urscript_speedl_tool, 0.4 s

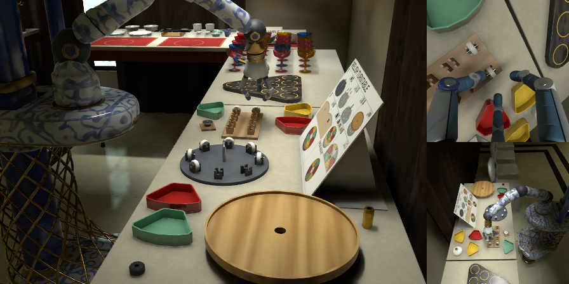R 147 482 1555, 8 94 32, 95 -17 25, 50, tips 0 -33 146, 28 17 147, -28 16 147. Base. Camera 574, -1 39 92, 100 2 0

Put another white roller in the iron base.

speedl(in_tool([0.016, -0.002, 0.055, 0.04, 0.03, -0.12]), a=5)
rq_move(165)
set_thumb([0.000, 0.000, 0.000])
set_index([0.000, 0.000, 0.000])
set_middle([0.000, 0.000, 0.000])
set_base([0.000, 0.000, 0.000])
